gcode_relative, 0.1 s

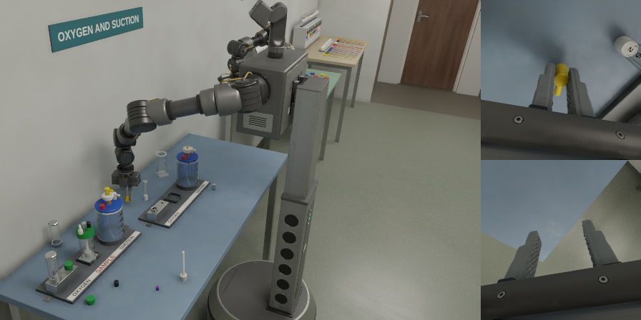R 359 -399 284, 0 0 -100, 75 -66 0, 52. L 569 298 34, 0 0 -100, -96 -29 0, 16. Base. Camera -401 1607 1052, 30 -84 -46, -93 -36 6

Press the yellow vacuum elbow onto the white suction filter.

T2 G91 G1 X-3.0 Y-4.6 Z23.7 A0.0 B-0.1 C1.3 S0.0
